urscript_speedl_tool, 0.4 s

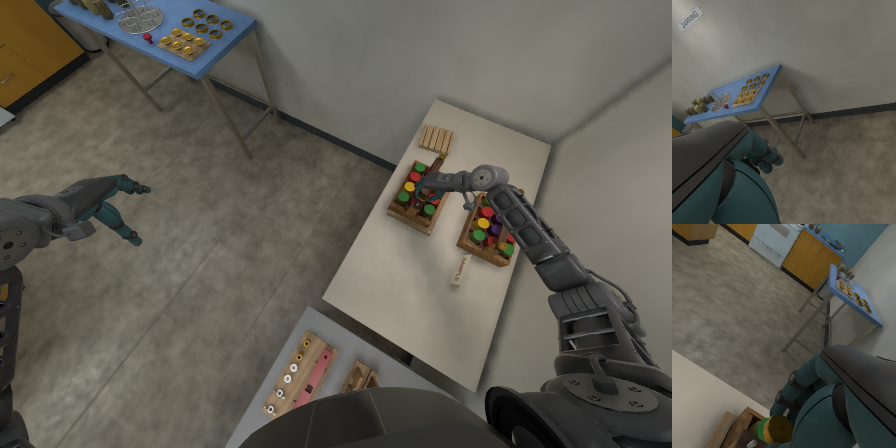R 316 724 366, -1 100 1, -84 -1 54, 20, tips 15 28 124, 24 63 126, 6 62 124, -10 43 55. L -411 432 178, 0 100 0, 18 0 -98, 96, tips 15 12 123, 21 -106 124, 4 -106 125, -13 -107 122. Base. Camera 1722, 0 94 34, 100 0 0

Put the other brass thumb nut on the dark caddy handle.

speedl(in_tool([0.015, 0.009, 0.036, 0.00, 0.00, -0.46]), a=5) # right
rq_move(243) # right
set_thumb([0.000, 0.000, 0.000]) # right
set_index([0.000, 0.000, 0.000]) # right
set_middle([0.000, 0.000, 0.000]) # right
set_ring([0.000, 0.000, 0.000]) # right
speedl(in_tool([0.000, 0.000, 0.000, 0.00, 0.00, 0.00]), a=5) # left
rq_move(0) # left
set_thumb([0.000, 0.000, 0.000]) # left
set_index([0.000, 0.000, 0.000]) # left
set_middle([0.000, 0.000, 0.000]) # left
set_ring([0.000, 0.000, 0.000]) # left
set_base([0.000, 0.000, 0.000])
